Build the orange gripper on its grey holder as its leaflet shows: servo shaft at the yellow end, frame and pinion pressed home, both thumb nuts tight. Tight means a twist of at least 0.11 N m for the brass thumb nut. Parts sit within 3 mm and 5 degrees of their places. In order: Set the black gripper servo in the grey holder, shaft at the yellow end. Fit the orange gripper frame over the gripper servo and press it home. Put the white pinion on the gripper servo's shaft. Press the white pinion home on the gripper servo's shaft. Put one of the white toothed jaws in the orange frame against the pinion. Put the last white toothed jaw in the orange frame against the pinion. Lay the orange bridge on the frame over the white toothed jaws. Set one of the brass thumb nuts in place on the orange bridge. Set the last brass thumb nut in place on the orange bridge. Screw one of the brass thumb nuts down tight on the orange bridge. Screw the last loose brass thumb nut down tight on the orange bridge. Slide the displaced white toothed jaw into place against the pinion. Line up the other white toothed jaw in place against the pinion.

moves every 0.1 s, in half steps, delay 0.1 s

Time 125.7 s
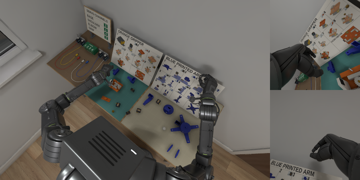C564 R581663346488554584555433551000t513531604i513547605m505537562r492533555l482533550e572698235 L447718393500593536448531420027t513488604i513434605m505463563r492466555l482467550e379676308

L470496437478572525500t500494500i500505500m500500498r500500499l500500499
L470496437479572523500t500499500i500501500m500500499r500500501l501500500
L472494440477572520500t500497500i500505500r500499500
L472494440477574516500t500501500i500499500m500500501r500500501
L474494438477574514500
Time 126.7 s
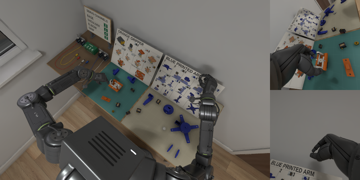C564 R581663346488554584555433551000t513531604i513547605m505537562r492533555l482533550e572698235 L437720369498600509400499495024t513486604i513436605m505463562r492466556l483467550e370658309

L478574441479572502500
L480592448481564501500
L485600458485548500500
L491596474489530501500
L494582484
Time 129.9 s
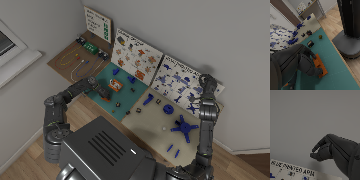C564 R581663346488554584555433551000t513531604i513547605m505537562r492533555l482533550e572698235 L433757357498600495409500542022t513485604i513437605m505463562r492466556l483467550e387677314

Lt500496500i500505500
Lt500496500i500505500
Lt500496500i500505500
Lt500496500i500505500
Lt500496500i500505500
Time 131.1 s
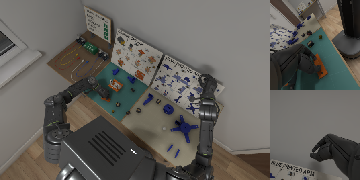C564 R581663346488554584555433551000t513531604i513547605m505537562r492533555l482533550e572698235 L432757357498600495409500542010t512477604i513447605m505463559r492466553l482467548e387677314

Lm500500497r500500498
Lr500500498l500500498
Lm500500498r500500498
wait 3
L501500498m500500499r500499499l500499499
hold
hold
L501480498
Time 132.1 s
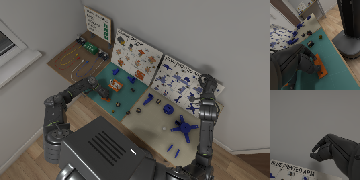C564 R581663346488554584555433551000t513531604i513547605m505537562r492533555l482533550e572698235 L433757357498600495409500542010t513477605i513447605m505463555r492466549l482466544e387677314

L501458498r499499499
L501430498
L500414500
L503398505502496499500e458448500
L508390515507490498500
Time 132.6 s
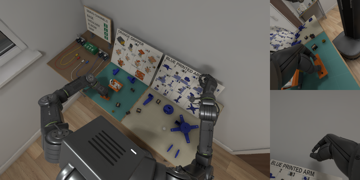C564 R581663346488554584555433551000t513531604i513547605m505537562r492533555l482533550e572698235 L433747357498600495409500542010t513477605i513447605m505463555r491465548l482466544e383673313

L516382530515480498500
L526382545524472497500
L539400568533460493500
L548422585541450489500
L555450595546444484500
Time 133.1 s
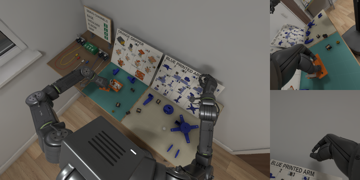C564 R581663346488554584555433551000t513531604i513547605m505537562r492533555l482533550e572698235 L437725367499600510403496526010t513477605i513447605m505463555r491465548l482466544e375662313

L558468600549440481500
L558482600548440477500
L558488594544438471500
L548494570525436470500
L540498541505436468500
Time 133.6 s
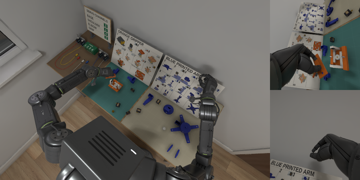C564 R581663346488554584555433551000t513531604i513547605m505537562r492533555l482533550e572698235 L448720388501592539401507484010t513477605i513447605m505463555r491465548l482466544e377664314

L526504505481438472500
L514510481464440475500
L506514466452440480500
L503518461448442485500
L502526459447444489500e512512501
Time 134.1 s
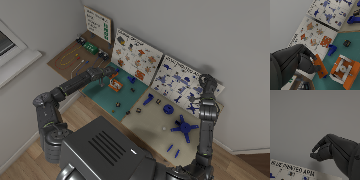C564 R581663346488554584555433551000t513531604i513547605m505537562r492533555l482533550e572698235 L452721387503597523419516443010t513477605i513447605m505463555r491465548l482466544e379668313

L501538463452448494500
L500556473465462498500
L501568484479476500500
L501564490
L500550494
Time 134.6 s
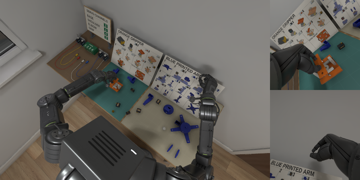C564 R581663346488554584555433551000t513531604i513547605m505537562r492533555l482533550e572698235 L453731381504600498439501421010t513477605i513447605m505463555r491465548l482466544e382672313

L499530496
hold
hold
hold
hold
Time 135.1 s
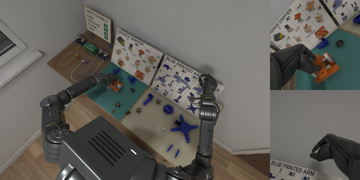C564 R581663346488554584555433551000t513531604i513547605m505537562r492533555l482533550e572698235 L453736381504600497440500420010t513477605i513447605m505463555r491465548l482466544e384675313

hold
hold
L502504501498500499500
L504510501496500499500
hold
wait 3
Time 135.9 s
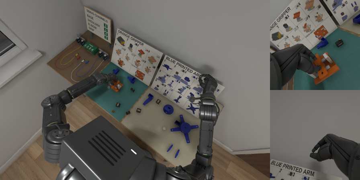C564 R581663346488554584555433551000t513531604i513547605m505537562r492533555l482533550e572698235 L453738381505600495440499420010t513477605i513447605m505463555r491465548l482466544e385676313

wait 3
L498500499498500499500
hold
L498502499498500501500
L499502498
L499502498
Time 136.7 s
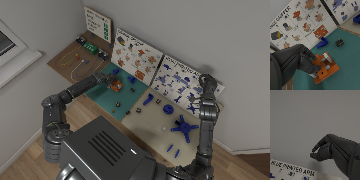C564 R581663346488554584555433551000t513531604i513547605m505537562r492533555l482533550e572698235 L453738381504600494440498420010t513477605i513447605m505463555r491465548l482466544e386676313

hold
L501502498
hold
L501502498
hold
L499502498
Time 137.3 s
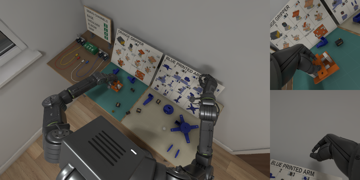C564 R581663346488554584555433551000t513531604i513547605m505537562r492533555l482533550e572698235 L453739381504600494440498420010t513477605i513447605m505463555r491465548l482466544e386676314

hold
L499504498
L501506498
L501510498
L501512498
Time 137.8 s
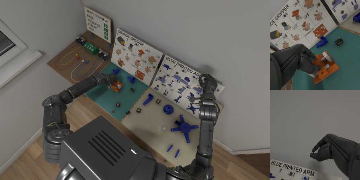C564 R581663346488554584555433551000t513531604i513547605m505537562r492533555l482533550e572698235 L453740381504600494440498420010t513477605i513447605m505463555r491465548l482466544e386676314

L501514498
L499514498
L499510498
L499506498
hold
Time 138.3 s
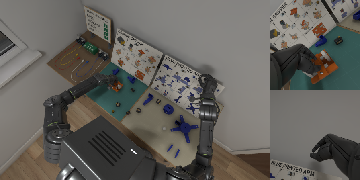C564 R581663346488554584555433551000t513531604i513547605m505537562r492533555l482533550e572698235 L453743381504600494440498420010t513477605i513447605m505463555r491465548l482466544e387677313

hold
Lt500493499i501506499
Lt500498500i500502500
Lt500501500i500499500
Lt500501500
Lt500502500i500498500
Li500497500
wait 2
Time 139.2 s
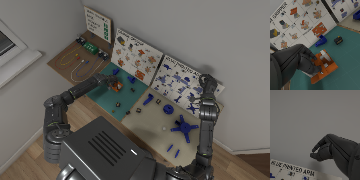C564 R581663346488554584555433551000t513531604i513547605m505537562r492533555l482533550e572698235 L453743381504600494440498420013t513479605i513445605m505463555r491465548l482466544e387677313

Li499498500
Li499498500
Lt500500499
Li500498500
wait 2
Li500498501
Rt500497500i500503500 L501496498t500500501
Rt500491500i499509500 L501480498
Rt500488500i499512500 L501458498
